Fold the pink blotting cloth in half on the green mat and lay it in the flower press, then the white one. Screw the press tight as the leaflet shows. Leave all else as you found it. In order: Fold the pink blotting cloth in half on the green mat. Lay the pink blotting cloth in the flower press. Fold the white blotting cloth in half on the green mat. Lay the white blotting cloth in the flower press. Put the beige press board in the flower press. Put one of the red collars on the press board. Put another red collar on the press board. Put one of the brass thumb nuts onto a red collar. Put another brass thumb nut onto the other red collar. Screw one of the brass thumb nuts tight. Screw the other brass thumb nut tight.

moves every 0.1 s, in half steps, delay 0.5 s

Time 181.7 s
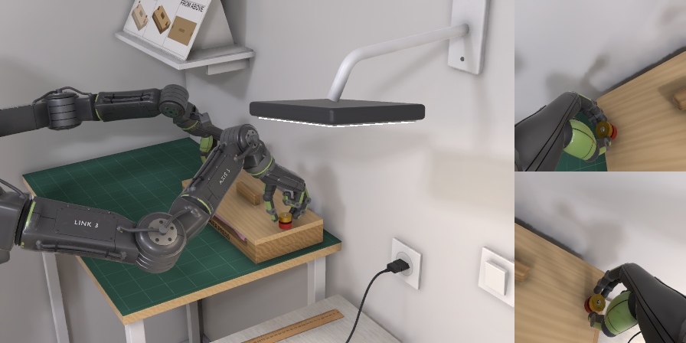C523 R513677598500600499583500556030t514523624i523568625m505570625r490541558l478540553e454652522 L468676669499600500414499448020t516470624i523433625m506436624r490459562l479460556e372637667

R498496499501434498500t500505500 L498498496500566500500t502479492i499512496m500510496
R496496499501470498500t500506500i500494500m500495500 L497498495500530500500t501489497i499506498m500505498r500500499
R496496499500516500500t500503500i500499500m500499500 L497498495500484500500t500499500i499499500m499500500r500501501l500501501
R495498496500552500500t501511498i500496499m500497499r500500499 L495498496503448500500t500501500i500497500m500497500
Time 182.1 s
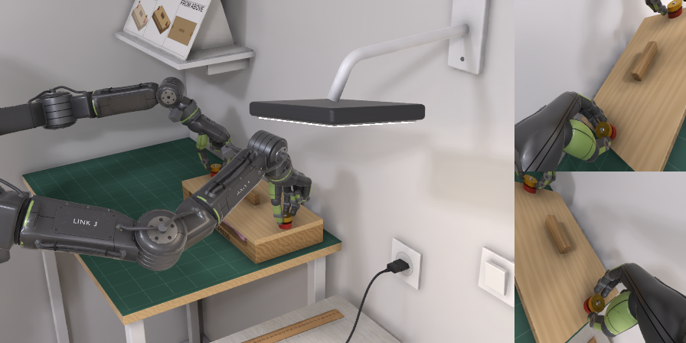C523 R513678598500600499538501592032t515523624i523570625m506570624r490540562l479539556e455649521 L469676670500600500400500504020t515470624i523434625m505436625r490460560l479460554e369637668

R494498498500574500500t502521494i499492497m500493497r500500497l500500498 L495498496503426500500t501503500i500494500m500495500
R496498499500582500500t503524492i499490497m499491496l501500497 L495498496500418500500m500496500
R497498500499588502500i499490497m499490496r500500497 L498498499500412500500i500499500
R499500502499590502500t504524492i498488497m499488496r500500497l501501498 L497498503502408501500
